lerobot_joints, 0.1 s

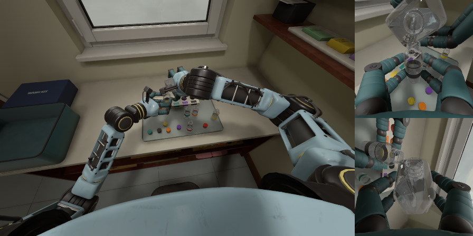R joints 63 39 -65 127 29 -86 61, 522 -63 267, 78 18 -60, 58 18 80, 50, tips 19 -33 131, 19 33 131, -19 33 131, -19 -33 131. L joints 9 17 -27 125 35 -55 78, 488 -14 206, 60 -71 -36, -76 -64 0, 24, tips 19 20 130, 19 -20 130, -19 -21 131, -19 21 130. Torso joints 695. Base. Head -8 56. Camera 124 -11 603, 55 -8 -83, -14 -99 0
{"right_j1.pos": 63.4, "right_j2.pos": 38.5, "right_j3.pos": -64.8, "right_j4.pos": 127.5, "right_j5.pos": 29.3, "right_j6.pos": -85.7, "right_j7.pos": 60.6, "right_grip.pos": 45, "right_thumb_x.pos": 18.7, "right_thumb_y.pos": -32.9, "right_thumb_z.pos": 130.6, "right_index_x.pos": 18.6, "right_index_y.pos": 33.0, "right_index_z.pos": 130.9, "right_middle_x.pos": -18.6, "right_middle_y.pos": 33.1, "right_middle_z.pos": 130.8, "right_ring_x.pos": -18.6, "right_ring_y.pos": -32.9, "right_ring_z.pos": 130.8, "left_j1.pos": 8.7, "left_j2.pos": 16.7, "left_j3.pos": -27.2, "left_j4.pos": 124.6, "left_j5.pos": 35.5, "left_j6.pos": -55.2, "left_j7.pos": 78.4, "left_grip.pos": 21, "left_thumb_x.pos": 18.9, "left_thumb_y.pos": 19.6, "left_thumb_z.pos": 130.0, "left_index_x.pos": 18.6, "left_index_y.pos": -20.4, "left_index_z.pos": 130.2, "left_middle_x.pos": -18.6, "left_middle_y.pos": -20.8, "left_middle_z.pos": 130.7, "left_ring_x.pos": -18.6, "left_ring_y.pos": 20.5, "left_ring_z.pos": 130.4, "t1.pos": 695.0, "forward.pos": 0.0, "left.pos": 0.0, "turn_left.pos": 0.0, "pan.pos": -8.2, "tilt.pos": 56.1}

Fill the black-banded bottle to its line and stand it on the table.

{"right_j1.pos": 63.5, "right_j2.pos": 38.5, "right_j3.pos": -64.8, "right_j4.pos": 127.6, "right_j5.pos": 29.1, "right_j6.pos": -85.8, "right_j7.pos": 60.6, "right_grip.pos": 32, "right_thumb_x.pos": 18.6, "right_thumb_y.pos": -14.0, "right_thumb_z.pos": 126.6, "right_index_x.pos": 18.6, "right_index_y.pos": 5.9, "right_index_z.pos": 123.1, "right_middle_x.pos": -18.6, "right_middle_y.pos": 5.1, "right_middle_z.pos": 122.8, "right_ring_x.pos": -18.6, "right_ring_y.pos": -4.9, "right_ring_z.pos": 122.7, "left_j1.pos": 8.7, "left_j2.pos": 16.7, "left_j3.pos": -27.2, "left_j4.pos": 124.7, "left_j5.pos": 35.4, "left_j6.pos": -55.2, "left_j7.pos": 78.4, "left_grip.pos": 8, "left_thumb_x.pos": 18.8, "left_thumb_y.pos": 4.8, "left_thumb_z.pos": 124.2, "left_index_x.pos": 18.6, "left_index_y.pos": 3.5, "left_index_z.pos": 120.6, "left_middle_x.pos": -18.6, "left_middle_y.pos": 4.1, "left_middle_z.pos": 119.5, "left_ring_x.pos": -18.6, "left_ring_y.pos": -3.4, "left_ring_z.pos": 120.0, "t1.pos": 695.1, "forward.pos": 0.0, "left.pos": 0.0, "turn_left.pos": 0.0, "pan.pos": -8.3, "tilt.pos": 56.1}
